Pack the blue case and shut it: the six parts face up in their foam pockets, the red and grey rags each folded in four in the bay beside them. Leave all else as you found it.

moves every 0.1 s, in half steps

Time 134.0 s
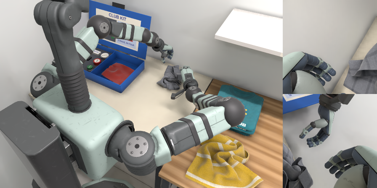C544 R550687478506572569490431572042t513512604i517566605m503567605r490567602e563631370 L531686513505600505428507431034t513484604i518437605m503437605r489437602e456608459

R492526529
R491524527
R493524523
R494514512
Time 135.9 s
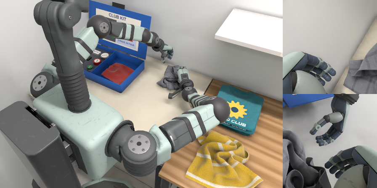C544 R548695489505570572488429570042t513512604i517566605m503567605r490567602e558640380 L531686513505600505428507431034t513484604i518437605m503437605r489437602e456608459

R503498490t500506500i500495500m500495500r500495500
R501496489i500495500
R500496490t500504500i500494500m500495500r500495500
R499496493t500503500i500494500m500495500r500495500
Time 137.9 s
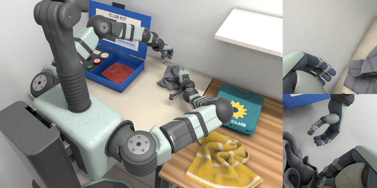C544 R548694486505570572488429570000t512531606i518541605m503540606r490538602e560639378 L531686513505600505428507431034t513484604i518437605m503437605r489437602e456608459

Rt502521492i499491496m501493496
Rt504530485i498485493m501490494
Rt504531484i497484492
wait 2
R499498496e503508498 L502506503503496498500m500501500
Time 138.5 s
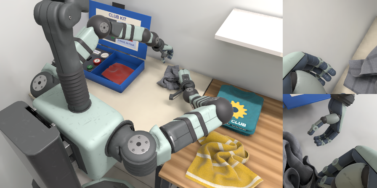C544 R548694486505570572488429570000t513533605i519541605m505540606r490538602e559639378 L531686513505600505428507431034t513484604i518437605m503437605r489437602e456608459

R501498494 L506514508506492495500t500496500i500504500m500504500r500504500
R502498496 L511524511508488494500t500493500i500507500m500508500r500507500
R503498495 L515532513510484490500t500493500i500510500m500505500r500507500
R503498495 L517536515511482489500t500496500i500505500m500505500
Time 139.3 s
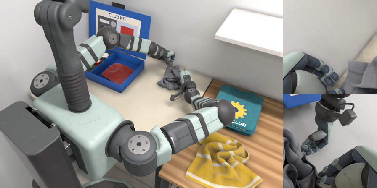C544 R550694484505570572488429570000t513533605i519541605m505540606r490538602e561639376 L537698518513598518443522421014t513474604i518448605m503448605r489447602e464620459

L500526503t500498500i500502500m500501500
R500498497 L500524500t501490497i500505498m500503499
R500498497 L499520498t500499500i500500499m500501500
L498512497i500497501m500499501
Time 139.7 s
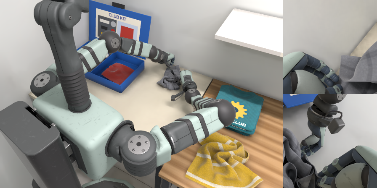C544 R550694484505570572488429570000t513533605i519541605m505540606r490538602e561639376 L538703519513597519444523420005t513468603i518452604m504450605r489447602e465624459

Lt499505502m500498501
Lm500499500
Lt500504501
hold
L497502500
L497504500t500504501
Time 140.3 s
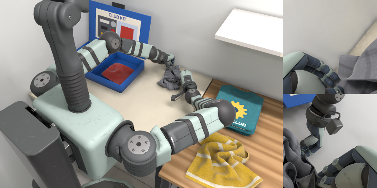C544 R550694484505570572488429570000t513533605i519541605m505540606r490538602e561639376 L538703519513597519444523421012t513472604i518448606m503448605r489447602e465625459

hold
Lt499504501
hold
Lt499505501
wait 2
L495504497t499509501i500497500m500497500r500497500
L492504496497500500500t500513500i500494500m500493500r500494500
L493504495494500502500t500518500i500491500m500491500r500492500
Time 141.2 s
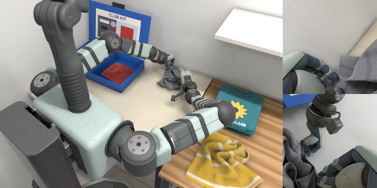C544 R550694484505570572488429570000t513533605i519541605m505540606r490538602e561639376 L537703519513597518444522420018t512475604i518445606m503445605r489444602e465624459

L493504495494500505500t500517500r500494500
L495506494489500509500t500515500
L495508494486500511500
L496508495483500511500
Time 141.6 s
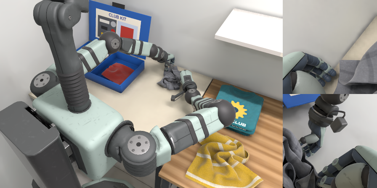C544 R550694484505570572488429570000t513533605i519541605m505540606r490538602e561639376 L537703518508599511443514419037t512488604i518438606m503438605r489438602e465625459

L493508495481500512500
L493508495484500512500t500503501
L495508497487500510500t500501501
L495506497t500498501
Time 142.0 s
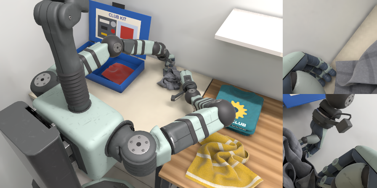C544 R550694484505570572488429570000t513533605i519541605m505540606r490538602e561639376 L536704517500600500442500418039t512490604i518438606m503438605r489438602e467629458

Lt500497501
Lt500496500
Lt500496500
Lt501491499i500506499m500503500r500502500
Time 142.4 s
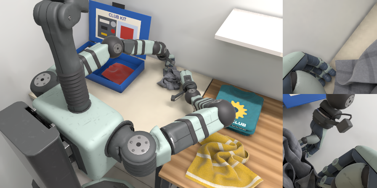C544 R550694483505570572488429570000t513533605i519541605m505540606r490538602e561639376 L536704517500600499442499418037t512488605i518438606m503438605r489438602e467629458

Lt502479496i500513497m500506498r500506500
Lt503470491i499518495m500509497r500507500
L497504500500500500500t502475492i499515496m500509498r500507500
L499502498t501485494i500510497m500508499r500506500
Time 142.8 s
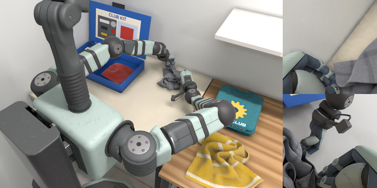C544 R550694484505570572488429570000t513533605i519541605m505540606r490538602e561639376 L536705517499600498443498418000t514463599i517453602m503449603r489446602e467630458

L498500497t501492497i500508498m500506500r500506500
L496502495t501490496i500509497m500505499r500506500
L496502498t501492497i500509497m500505499r500505500
L496504498t502491497i499510497r500505500
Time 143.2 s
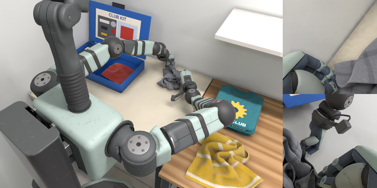C544 R550694484505570572488429570000t513533605i519541605m505540606r490538602e561639376 L536705517500600499443499418000t513459598i518455603m503455602r489453602e467630458

Lt502491496i499511496m500504500r500504500
L496500498t500511506i500496502m500497503r500502500
Lt500507506i501499502m500500503r500504500
L497500500i500500502m500502502r500505500
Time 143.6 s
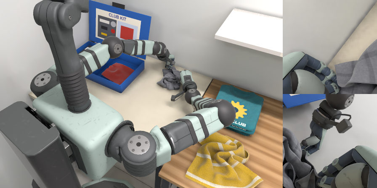C544 R550694484505570572488429570000t513533605i519541605m505540606r490538602e561639376 L536704517500600499442499418000t512465603i518455605m503455605r489457602e467630458

Lt501499502i500502501m500503501r500505500
Lt501497501i500505500m500505500
Lt501496500i500506499m500505500
Lt501495499i500506498m500505499
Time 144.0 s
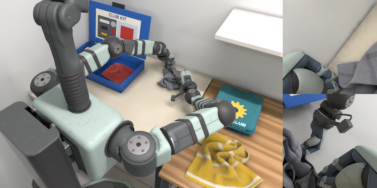C544 R550694483505570572488429570000t513533605i519541605m505540606r490538602e561639376 L536704517500600499442499418000t512464605i518457606m503459606r489461602e467630458

Lt501491497i499506498m500503498
Lt502480492i498511496m501506497
Lt504471485i498516492m501508495
Lt505471485i499517492
hold
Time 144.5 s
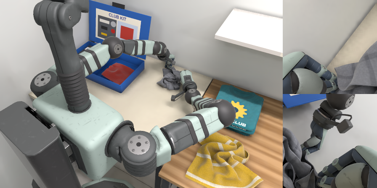C544 R550694484505570572488429570000t513533605i519541605m505540606r490538602e561639376 L536704517499600499442499418000t510459603i517459605m502460605r489461602e468630458

Lt506475487
hold
hold
L494492499t505480490i499513494m502505497r500498500
L493484501t503497498i500498500m501496500r500493500
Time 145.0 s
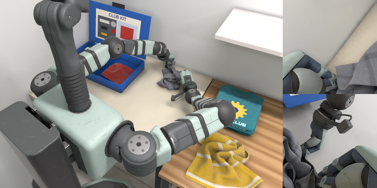C544 R550694484505570572488429570000t513533605i519541605m505540606r490538602e561639376 L536704517499600498442498418000t510458603i517459605m502460605r489461602e467629458

L492476499t503515501i500485501m501483501r499481501
L490474497t502524501i500483500r500482501
L489476496502496499500m500488500r501488500
L488482494502492499500t500514500i500491499m501491499r501492499
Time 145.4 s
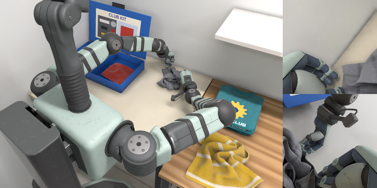C544 R550694484505570572488429570000t513533605i519541605m505540606r490538602e561639376 L535699517500600499443499418021t513477604i517443606m503444606r489443603e466625458

L488486491500486500500
L487486493500484500500t500503500
L487490490500486500500
L488492491500490500500
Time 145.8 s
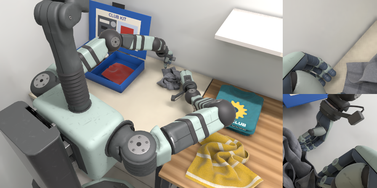C544 R550694484505570572488429570000t513533605i519541605m505540606r490538602e561639376 L533697515500600499452499413032t513483604i517438605m504438605r490438602e466621457

L489492493500492500500
L492494493500494500500
hold
hold
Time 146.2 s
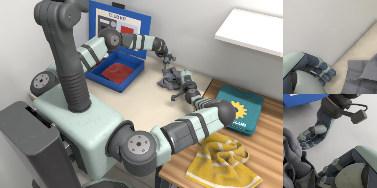C544 R550694484505570572488429570000t513533605i519541605m505540606r490538602e561639376 L532696514500600499455499410032t512483604i517438605m504438605r490438602e466619456

hold
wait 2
L494498499
hold
hold
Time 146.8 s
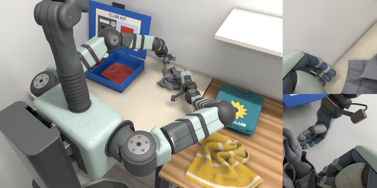C544 R550694484505570572488429570000t513533605i519541605m505540606r490538602e561639376 L531696515500600499455499411032t512483604i517438605m504438605r490438602e466619456

hold
L497504500500492500500
L496510501500486500500
L496514501500480500500
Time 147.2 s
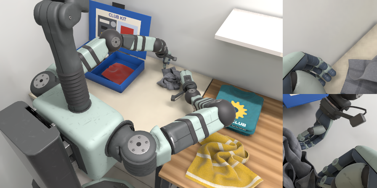C544 R550694484505570572488429570000t513533605i519541605m505540606r490538602e561639376 L531697515500600499461499408032t512483604i517438605m504438605r490438602e467621456

L494518502500478500500
L494520502500482500500
L496522501500490500500
L496524501
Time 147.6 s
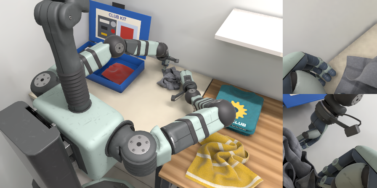C544 R550694484505570572488429570000t513533605i519541605m505540606r490538602e561639376 L531702516500600499471499404032t512483604i517438605m504438605r490438602e470626454

L494524499
L496516498
hold
hold
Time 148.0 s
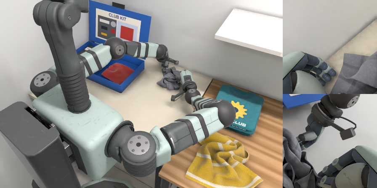C544 R550694483506569572488429570000t513533605i519541605m505540606r490538602e561639376 L531704516500600499472499404032t512483604i517438605m504438605r490438602e470629454

hold
L496506498498500501500t500496500i500503500m500503500r500503500
L496506498496500501500t500495500i500504500m500504500r500505500
L496506498496500501500i500504500r500505500
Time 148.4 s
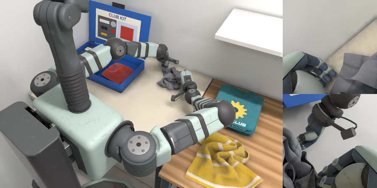C544 R550694483505570572488429570000t513533605i519541605m505540606r490538602e561639376 L531704516500600497472497404027t512481604i517440605m504441605r490441602e470629454

Lt500496500i500504500m500504500r500505500
Lt500496500i500504500m500504500r500505500
Li500504500m500504500r500505500
Lt500496500i500505500m500504500r500505500
